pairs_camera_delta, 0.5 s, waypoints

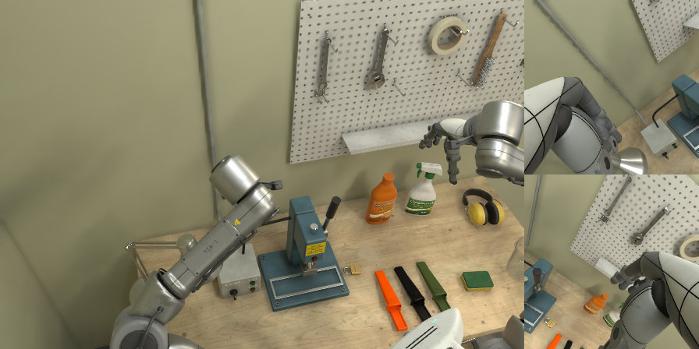R 414 -32 1158, -1 69 73, -24 -71 66, 104, tips 9 -10 133, 25 112 135, 7 113 135, -11 113 131. L -58 71 1159, 0 70 72, 19 70 -69, 0, tips 23 -48 87, 19 -52 135, 7 -47 80, -11 -43 71. Camera 1560, 1 -68 -73

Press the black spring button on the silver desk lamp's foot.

R: position x=-1 y=+0 z=-1 rotation rx=+0.1 ry=+0.0 rz=+0.0 | L: position x=-149 y=+94 z=+91 rotation rx=-1.4 ry=-0.9 rz=+0.8 thumb thumb_x=+0 thumb_y=+0 thumb_z=+0 index index_x=-1 index_y=-1 index_z=+1 middle middle_x=+0 middle_y=+0 middle_z=+0 ring ring_x=+0 ring_y=+0 ring_z=+0
